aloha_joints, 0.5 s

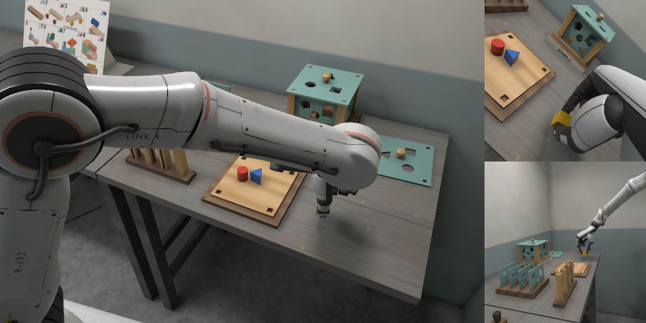R joints 52 19 103 31 51 -97, 513 -384 71, 0 0 -100, 100 4 0, 6, tips 21 47 176, 22 86 177, 9 62 100, -14 57 89, -27 50 85. Torso joints 424. Base. Camera -77 -391 711, 71 23 -67, 28 -96 -3
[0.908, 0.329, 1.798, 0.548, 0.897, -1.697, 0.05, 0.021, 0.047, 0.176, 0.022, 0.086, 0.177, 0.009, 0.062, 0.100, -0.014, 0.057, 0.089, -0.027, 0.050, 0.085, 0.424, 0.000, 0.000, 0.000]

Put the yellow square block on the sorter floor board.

[0.642, 0.208, 1.965, 0.604, 0.631, -1.359, 0.00, 0.026, 0.082, 0.162, 0.029, 0.052, 0.162, 0.009, 0.062, 0.100, -0.014, 0.057, 0.088, -0.026, 0.050, 0.086, 0.424, 0.000, 0.000, 0.000]
